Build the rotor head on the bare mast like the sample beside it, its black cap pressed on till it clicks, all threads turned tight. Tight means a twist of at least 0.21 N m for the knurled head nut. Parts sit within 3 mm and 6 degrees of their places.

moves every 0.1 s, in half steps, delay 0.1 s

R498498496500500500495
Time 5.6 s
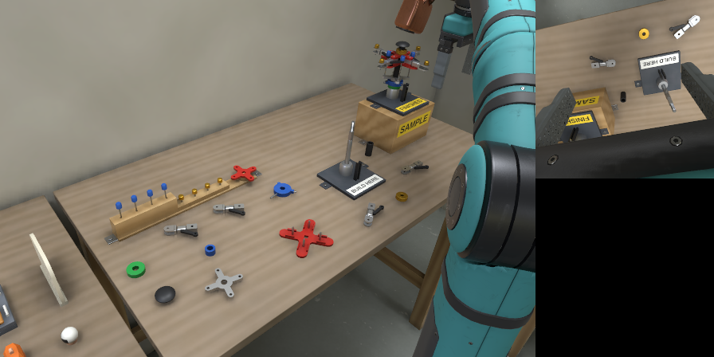C535 R597581459500600500425500434110

R482502489
R452508478500498500492
R414518462500490500500
R382526448499482498491
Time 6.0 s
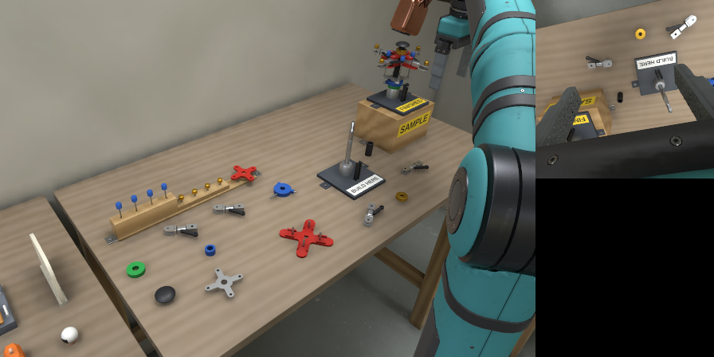C535 R591582457500600500426500433097

R360532439498468496500
R351534434496456495492
R348536433496442495500
R349536435495430494492
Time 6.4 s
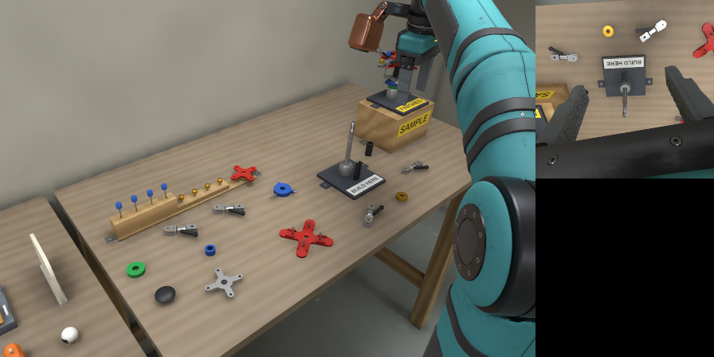C535 R569588448503600498442501419080

R348536433497422493500
R348536433496418491491
R347536434496418491500
R347536434498416490495
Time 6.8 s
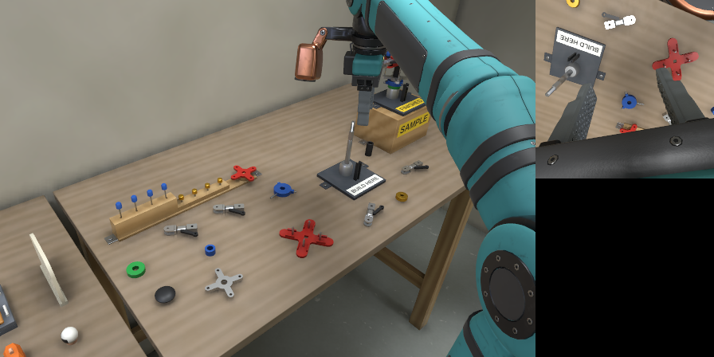C535 R544594437510600499482501402063

R347536434498416492500
R347536434500416491500
R348536433500416491500
R347536436503416492500
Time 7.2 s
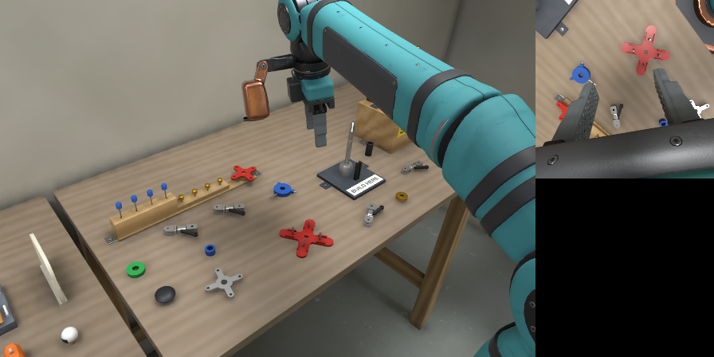C535 R520600427515599505528500404058

R347538436503416492500
R347536436506416493500
R347538434506416493500
R346536436508416494500
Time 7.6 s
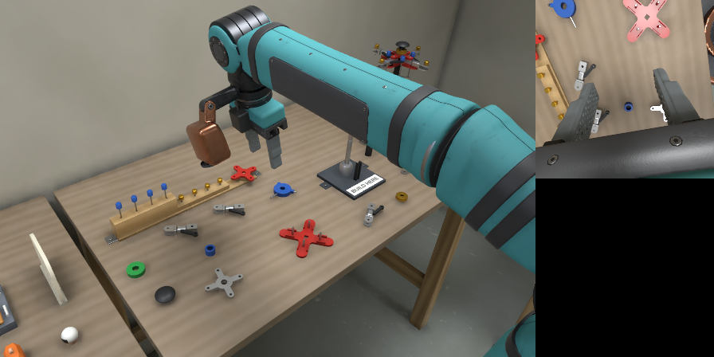C535 R495607417516598515568500427058

R345538435506416495500
R347538436509416496500
R347540436508416498500
R350544437511418499500
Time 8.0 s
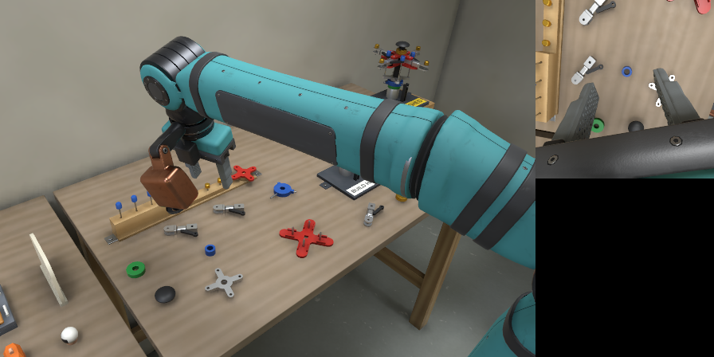C535 R471613407510596526594500465058

R358552440509424500500
R369562445509432500500
R388570452505446502500
R402578459504458500500
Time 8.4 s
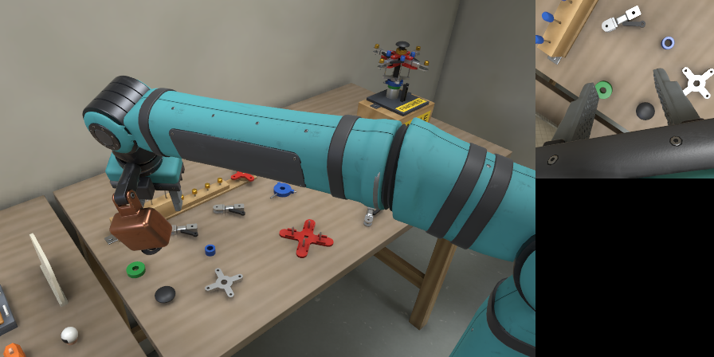C535 R449622398499594533600500503058

R423588467503470501500
R440596475503478501500
R461594483501486502500
R478584490
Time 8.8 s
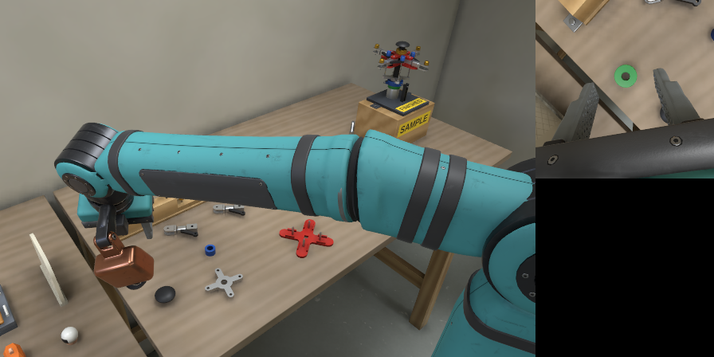C535 R438637393495594534598499517058

R491560495
hold
R502512499500498500500
R502500499
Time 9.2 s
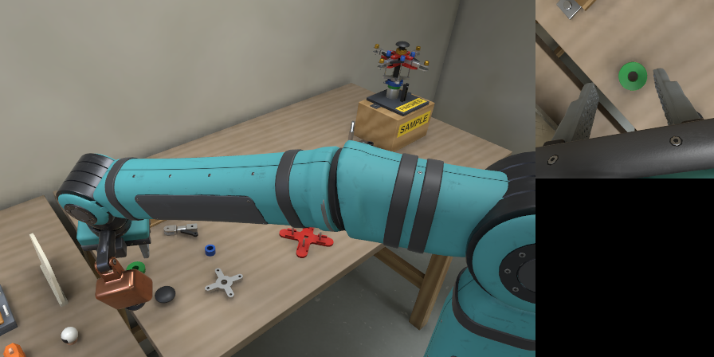C535 R437645393494594534598500519058

hold
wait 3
R502494499
R504494500
hold
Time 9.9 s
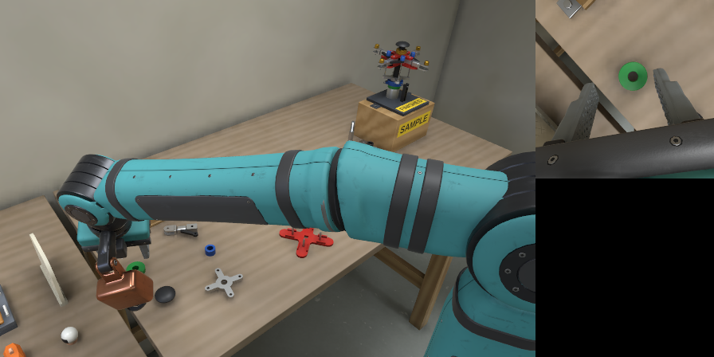C535 R436645393494594534598499520058

hold
hold
R502502499
R507520501
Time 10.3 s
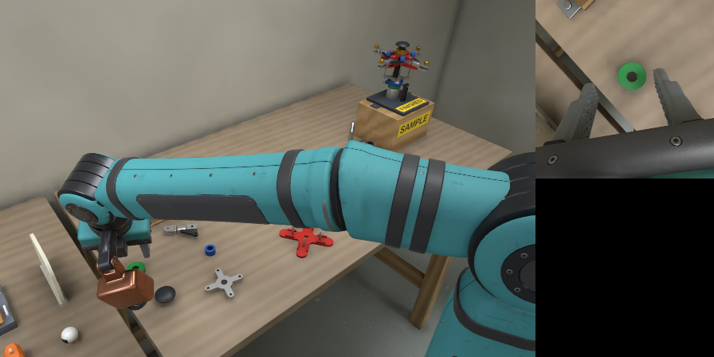C535 R437645393494594534598499520058

R511542504
R513552505
R511550504
R507536501
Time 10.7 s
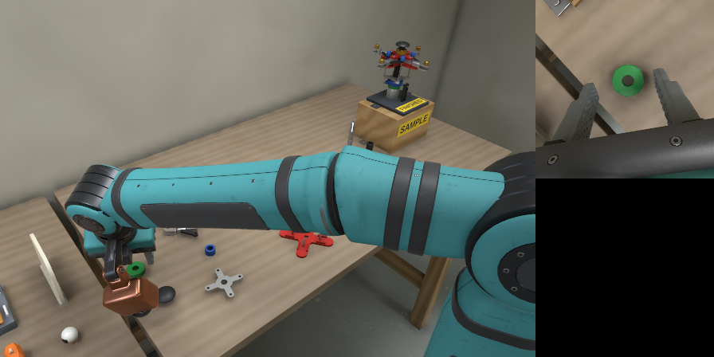C535 R438652394494594534598499520058

R504524500
hold
hold
hold
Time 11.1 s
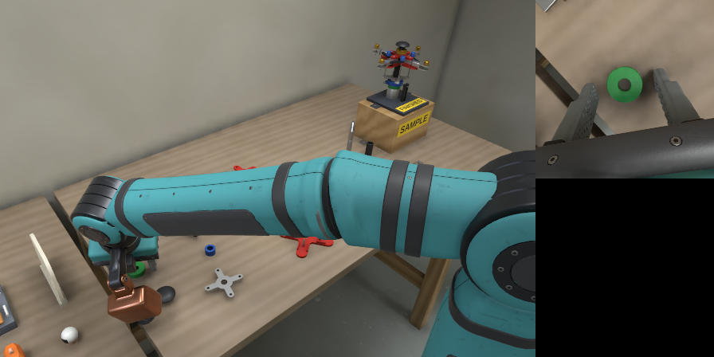C535 R438656394494594534598499520058

R502498499500500500460
R502498499500500500460
R502498499500500500460
R502498499500500500490
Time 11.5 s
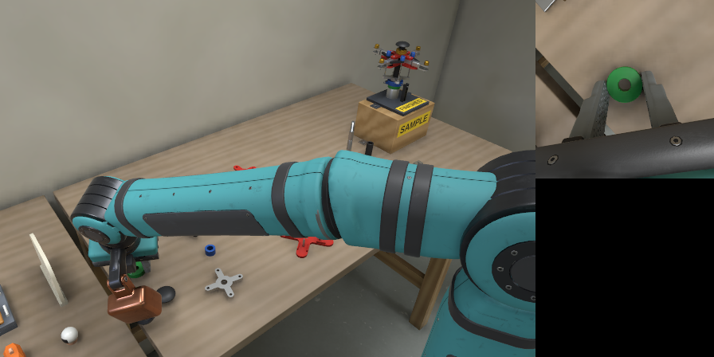C535 R438656394494594534598499520034

R502498499500500500490
R502498499500500500490
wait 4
R503468501
R505438502501502502500
R512406508501506502500
R522392514501514502500
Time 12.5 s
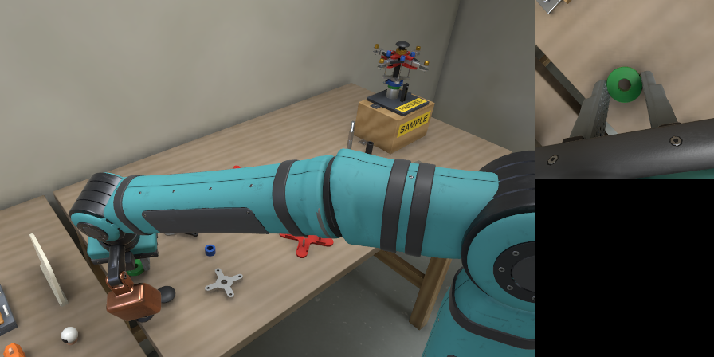C535 R438650394494594534598500519034

R536392525500522500500
R549400535500532500500
R567410546500546500500
R581420557500558500500
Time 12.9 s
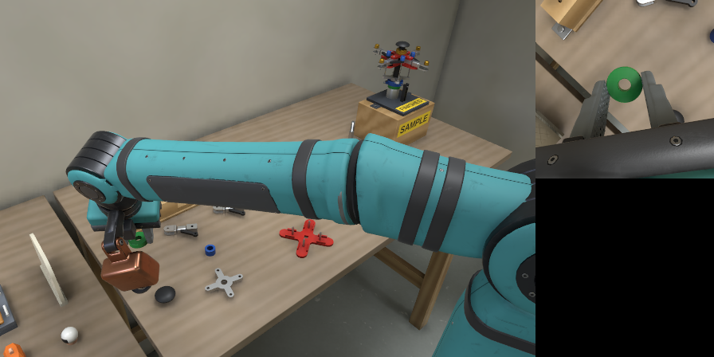C535 R444634398498594534600500507034

R598434570500572500500
R609446580501582497500
R622456589501592497500
R632466596501598497500
